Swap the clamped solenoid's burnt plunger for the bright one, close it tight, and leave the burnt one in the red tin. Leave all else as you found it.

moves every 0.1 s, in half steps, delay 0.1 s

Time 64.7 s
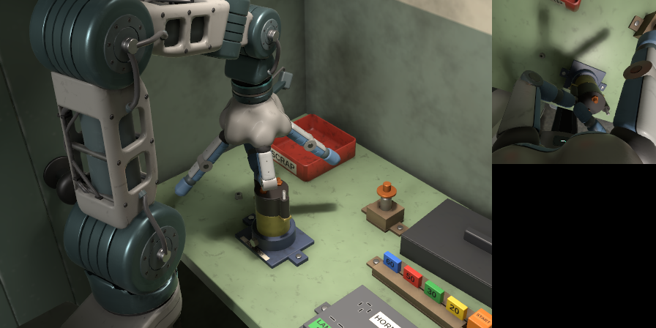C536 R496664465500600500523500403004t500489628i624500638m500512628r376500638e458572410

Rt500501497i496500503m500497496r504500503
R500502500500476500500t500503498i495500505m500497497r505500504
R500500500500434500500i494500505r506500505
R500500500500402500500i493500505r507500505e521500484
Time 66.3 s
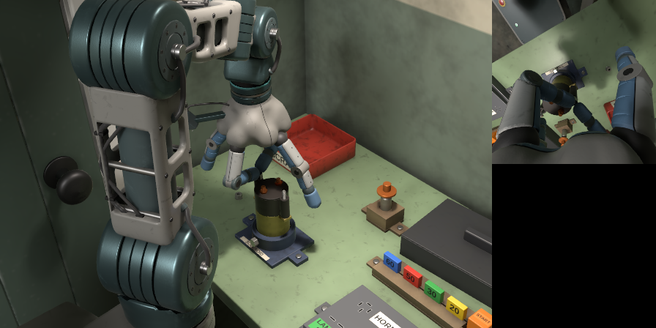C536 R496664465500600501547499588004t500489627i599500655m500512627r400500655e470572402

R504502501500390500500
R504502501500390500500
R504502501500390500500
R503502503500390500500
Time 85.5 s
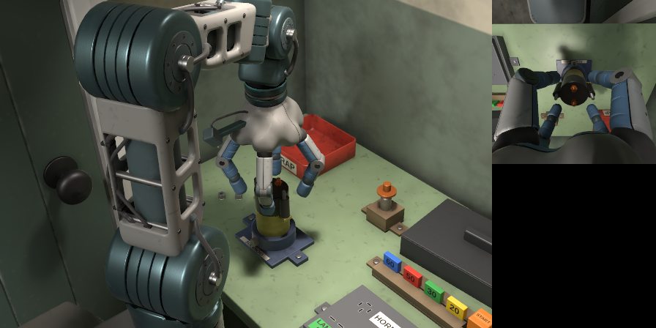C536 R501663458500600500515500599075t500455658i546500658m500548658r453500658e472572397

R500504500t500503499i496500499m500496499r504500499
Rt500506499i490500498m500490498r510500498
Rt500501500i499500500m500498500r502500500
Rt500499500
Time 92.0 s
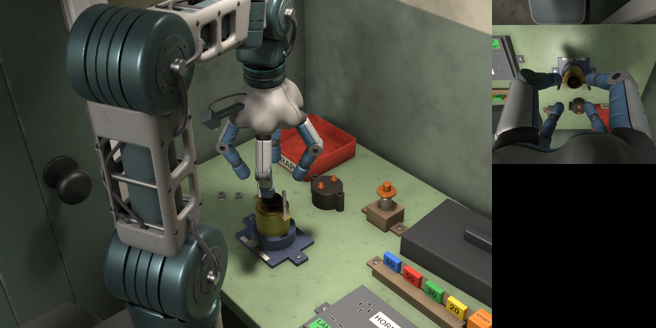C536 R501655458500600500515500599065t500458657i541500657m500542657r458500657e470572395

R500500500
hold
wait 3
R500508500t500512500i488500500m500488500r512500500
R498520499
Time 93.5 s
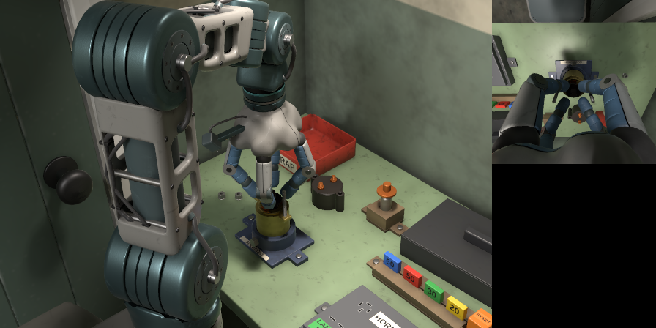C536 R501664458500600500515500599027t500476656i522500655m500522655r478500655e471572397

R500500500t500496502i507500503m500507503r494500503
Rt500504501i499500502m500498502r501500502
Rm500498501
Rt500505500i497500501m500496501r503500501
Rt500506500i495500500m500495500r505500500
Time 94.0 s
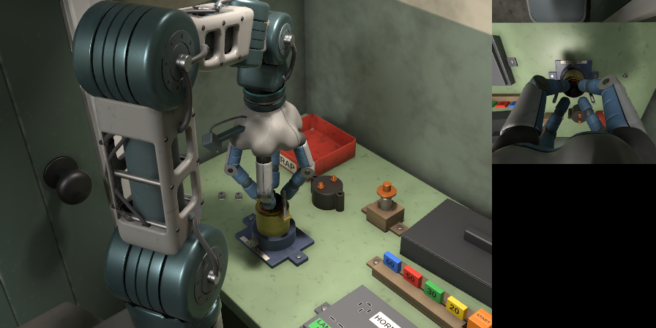C536 R501664458500600500515500599026t500478658i523500658m500523658r477500657e471572397

Rt500506500i494500500m500495500r506500500
Rt500506500i494500500m500494500r506500500
Rt500506500i494500500m500495500r505500500
Rt500506500i494500500m500495500r506500500
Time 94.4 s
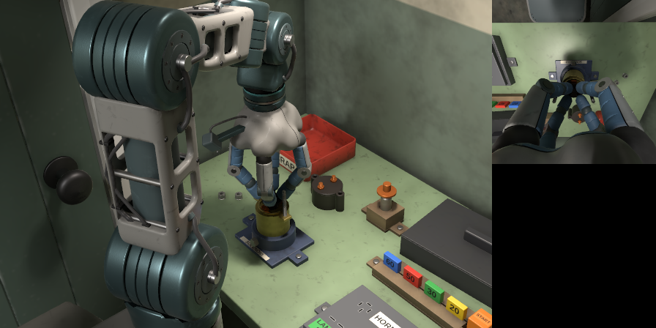C536 R501664458500600500515500599014t500484658i518500658m500517658r482500658e471572397

Rt500501500i494500500m500499500r506500500
Rt500503498i498500499m500498499r502500499
Rt500506496i494500496m500493496r506500496
Rt500509496i490500494m500488494r510500494
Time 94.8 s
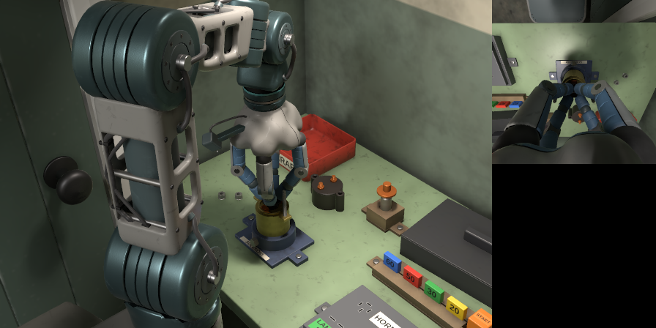C536 R501663458500600500515500599011t500486659i514500659m500516658r485500659e471572397

Rt500510496i487500493m500486493r514500493
Rr513500493
Rt500509495
hold
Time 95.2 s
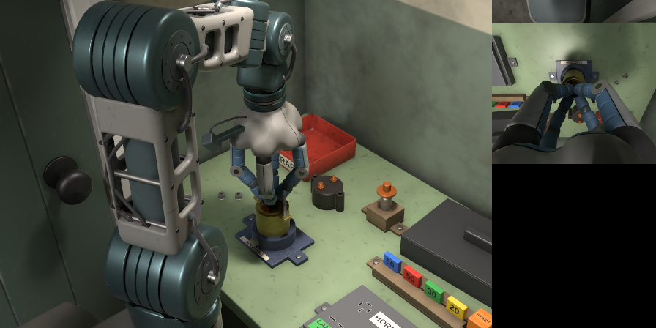C536 R501664458500600500515500599008t500488658i513500657m500515658r486500658e471572397

hold
R500486500
R500472500
R500458500
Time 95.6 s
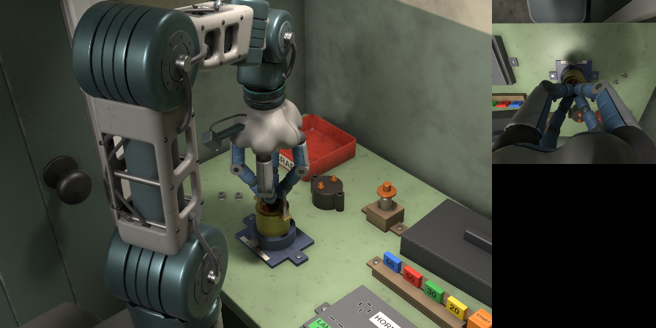C536 R501662458500600500515500599008t500488658i513500657m500515658r486500658e471572397

R502448501
R502446501
R503448505
R522462524
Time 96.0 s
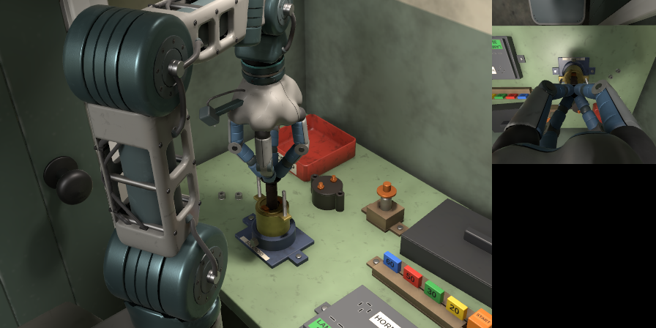C536 R501652458500600501515499599008t500488657i513500657m500515658r486500657e470572394

R538476545501498498500
R542490567507496495500
R534496581515492489500
R523500590523488483500
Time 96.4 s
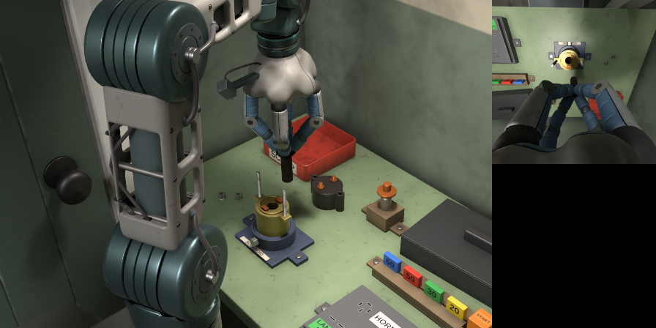C536 R508647469502600504513496599008t500488657i513500657m500515658r486500657e473573402

R514504598528484476500
R511508601529482472500
R511514601530482471500
R514524598533484467500
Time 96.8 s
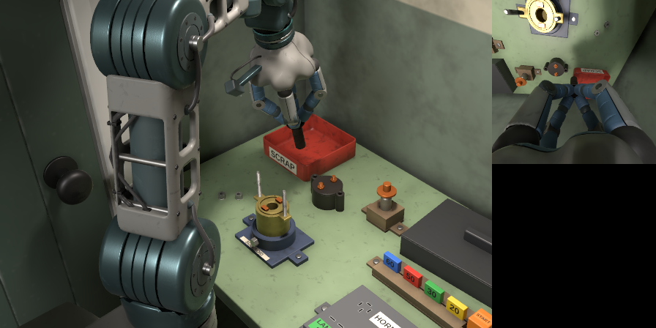C536 R512648490517596523499477597008t500488657i513500657m500515658r486500657e473574409

R515534591533484467500
R515540578530486468500
R514540564526488472500t500508496i488501493m500486493r513501493
R509532545520492480500
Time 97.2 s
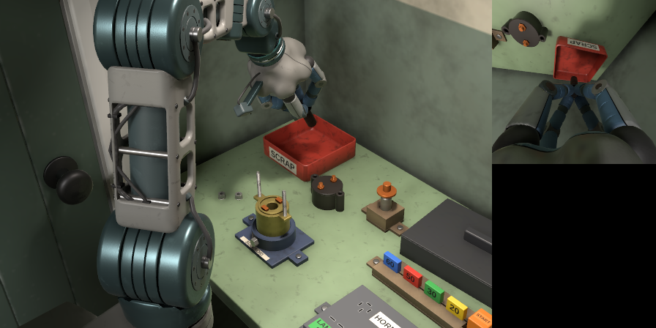C536 R516656509533583544482460590008t500488657i513500657m500515658r486500657e472575416

R504522527513496485500
R501510511508498491500
R500502503
hold
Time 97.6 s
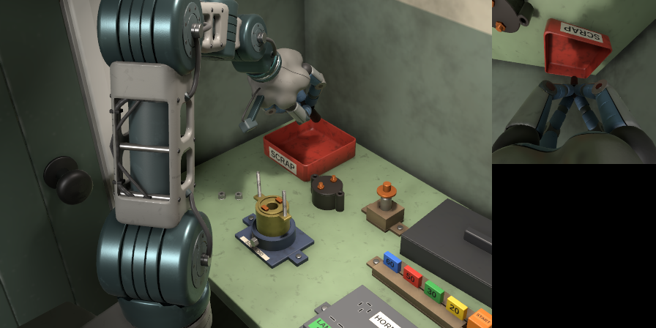C536 R517659514539577551476455586008t500488658i513500657m500515658r486500657e472576420

hold
hold
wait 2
R500512497
R500524497
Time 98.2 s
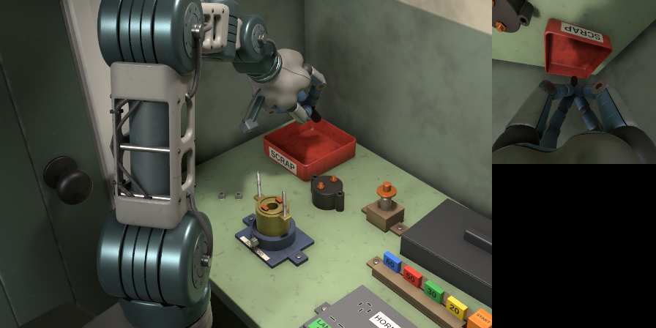C536 R517659514539576551476454586008t500488658i513500657m500515658r486500657e472576420

R500538497t500508497i488501494r513501493
R500544497i488501494r513501493
R500544497i488501494r513501493
R501538498i487501493r513501493
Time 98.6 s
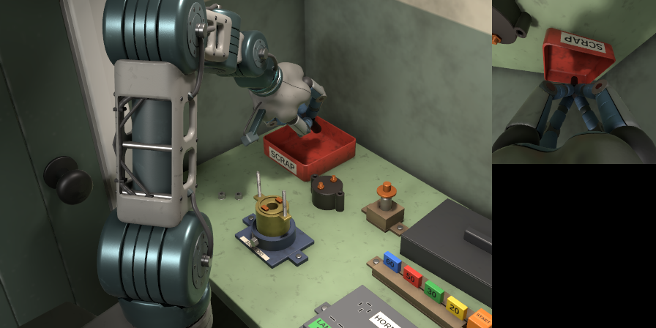C536 R517667514539576551476454586008t500488658i513500657m500515658r486500657e473578423

R500528500i487501493r513501493
R500518500i487501493r513501493
R498508499i487501493r513501493
Ri487501493r513501493
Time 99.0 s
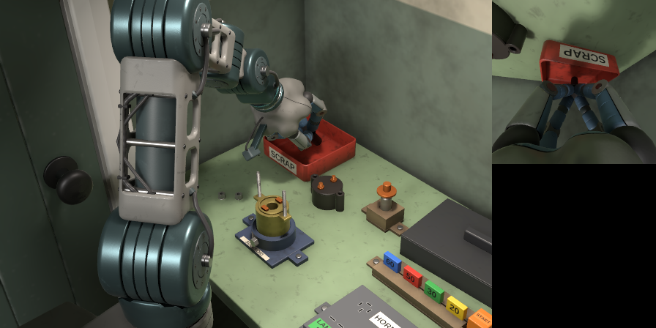C536 R517673514539576552476454586008t500488658i513500657m500515658r486500658e474579426

Ri487502493r513502493
Ri487502493r513502493
Ri487502493r513502493
R500498500499500502500t500504498i494501497m500493497r507501497
Rt500501500i500500499m500499500r501500500
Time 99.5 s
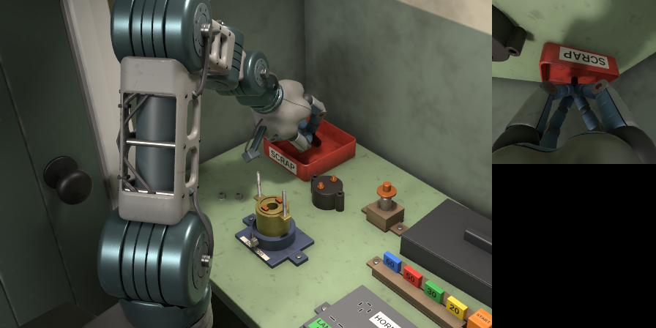C536 R517674513539576552476454586008t500488658i513500657m500515658r486500658e474579427

Rt500498500i502500500m500502500r498500500
Rt500496500i504500500m500504500r496500500
Rt500488499i510500500m500510499r490500499
Rt500485499i513500500m500513499r487500499
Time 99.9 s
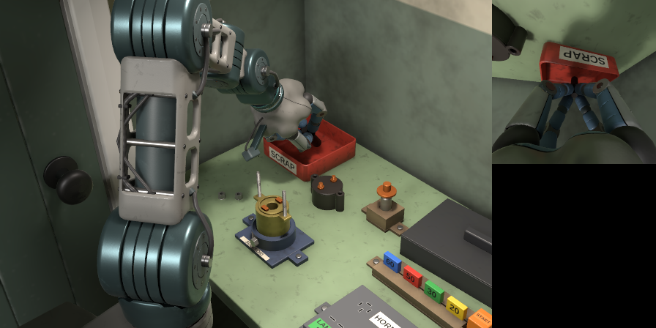C536 R517673513538577551476455586013t500486658i515500657m500517658r484500658e474579427

Rt500490499m500508499r491500499
Ri505500500r496500500
Ri501500500
Rt500501500
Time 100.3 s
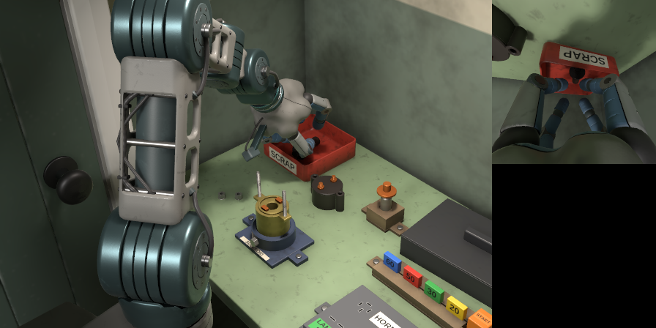C536 R517673513538577551476455586036t500472657i527500657m500527657r473500657e474579427

R500494497
R495480493
R493462489
R490450487
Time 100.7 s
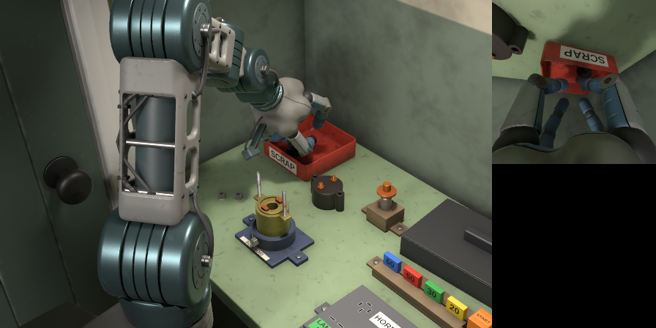C536 R517672513538577551476455586035t500473657i527500657m500527657r473500657e473579425

R492442488492500506500
R496432492477500517500
R511436481471504525500
R533458455471508528500
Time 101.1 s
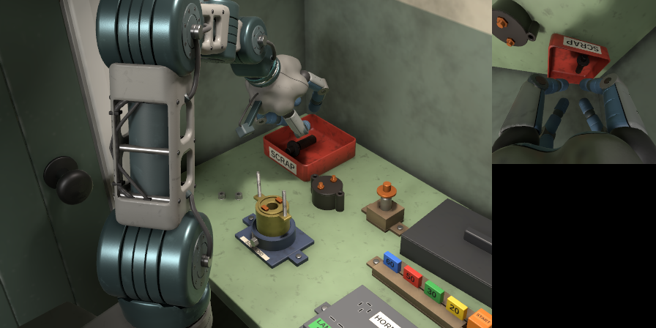C536 R515660510534582546479459589035t500473657i527500657m500527657r473500657e472576419

R555480432475512526500
R568494416476514525500
R571500410478516523500
R572500409478518523500
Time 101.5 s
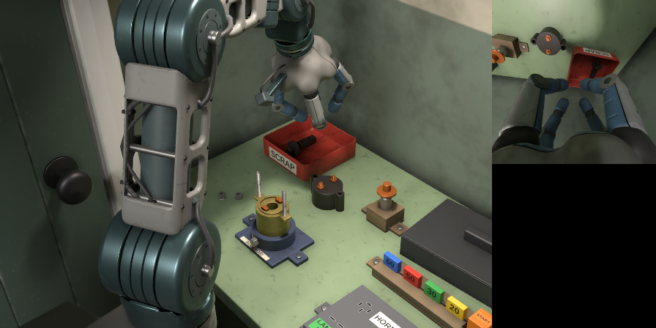C536 R524654497520594527492474596035t500473657i527500657m500527657r473500657e478577417

R572500409479518522500
R572500409478518520500
R565506414479516519500
R556516427481514516500
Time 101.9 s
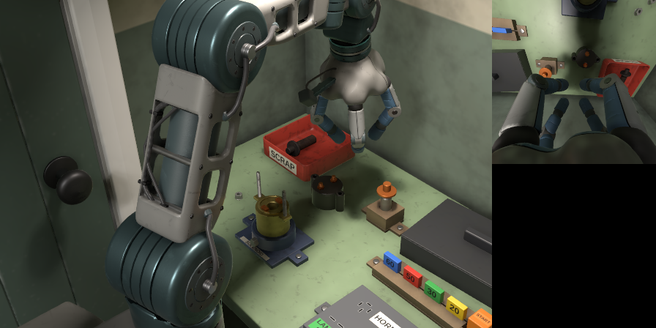C536 R539654478508599510508489599035t500473657i527500657m500527657r473500657e489579415

R540526450485510511500
R517532477
R504526495
R500512500
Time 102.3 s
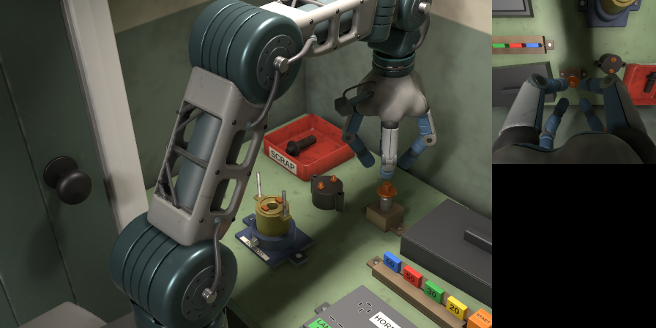C536 R547659466499600500515500599035t500473657i527500657m500527657r473500657e497583416

R500502500
hold
hold
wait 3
R502512501
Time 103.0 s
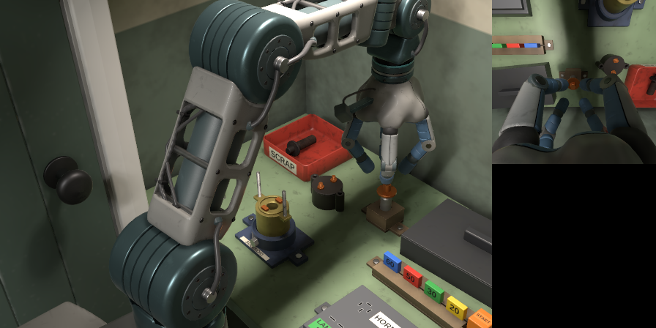C536 R547661466500600500515500599035t500473657i527500657m500527657r473500657e497583416

R504524501
R504532501
R503532500
R500528500
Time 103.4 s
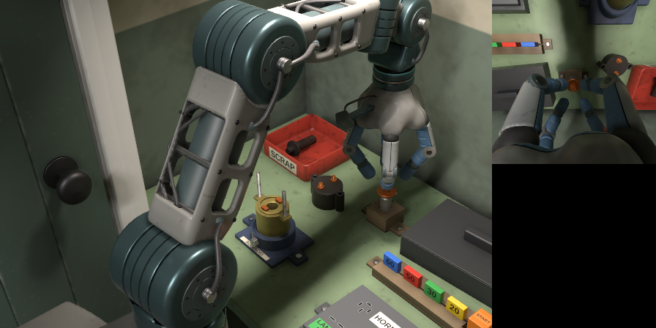C536 R547665467500600500515500599035t500473657i527500657m500527657r473500657e498584417

R500522500
R500514500
hold
hold
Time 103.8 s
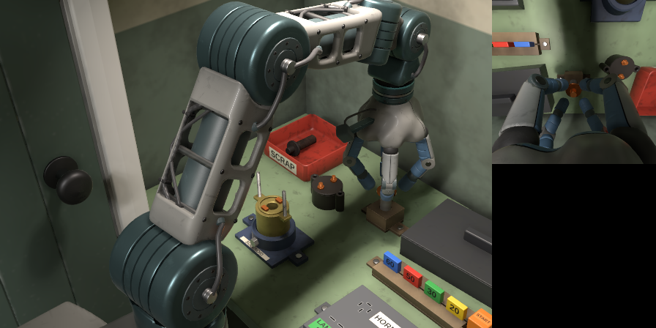C536 R548670467500600500515500599035t500473657i527500657m500527657r473500657e499584418

hold
Rt500505500i495500500m500496500r505500500
hold
Rt500505500i495500500m500496500r505500500
Rt500505500i495500500m500496500r505500500
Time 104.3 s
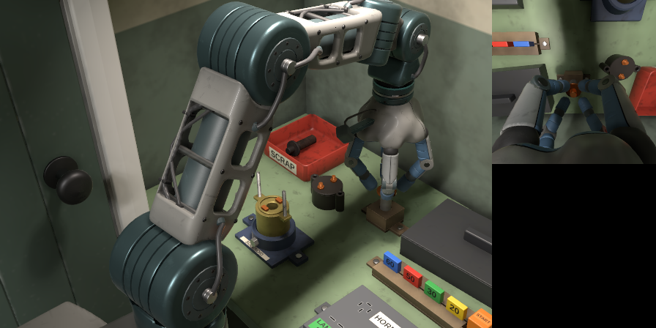C536 R548670467500600500515500599028t500478657i523500657m500524657r477500657e499584418

Rt500505500i495500500m500496500r505500500
Rt500505500i495500500m500496500r505500500
Rt500505500i495500500m500496500r505500500
Rt500505500i495500500m500496500r505500500
